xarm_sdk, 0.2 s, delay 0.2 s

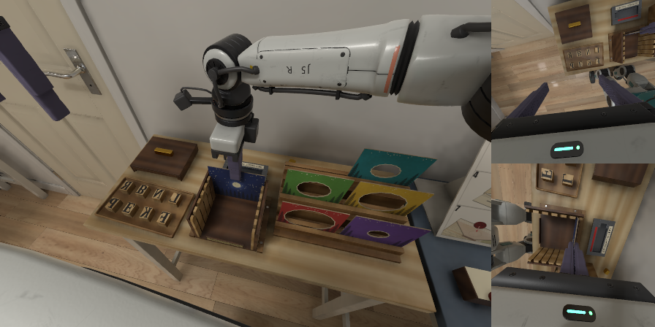R 426 131 133, 0 0 -100, 100 7 0, 1. L 315 442 337, 0 0 -100, 0 -100 0, 128. Base. Camera 144 22 520, 62 19 -76, 29 -96 0
right.set_servo_cartesian([426.4, 131.2, 132.8, -180.0, -0.3, 94.0])
right.set_gripper_position(5)
left.set_servo_cartesian([315.3, 442.4, 336.5, -180.0, 0.0, 0.0])
left.set_gripper_position(850)
base.move(0.0, 0.0, 0.0)

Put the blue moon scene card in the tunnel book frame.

right.set_servo_cartesian([427.5, 131.3, 117.8, -180.0, -0.2, 94.0])
right.set_gripper_position(91)
base.move(-0.1, -0.1, 0.0)
